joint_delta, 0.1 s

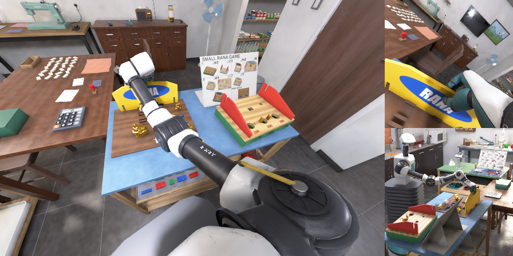R joints 68 -6 49 -18 -67 19, 768 -208 959, 17 -5 -98, 95 -25 17, 4, tips 15 38 125, 24 57 125, 7 56 126, -10 40 62, -21 39 56. Torso joints 276. Base. Head -34 46. Camera 105 -48 1370, 51 -39 -77, -56 -83 5

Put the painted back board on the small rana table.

R515500504502484496496t503522491i498490496m499486493r500500497l500500499 B500500500 E501500
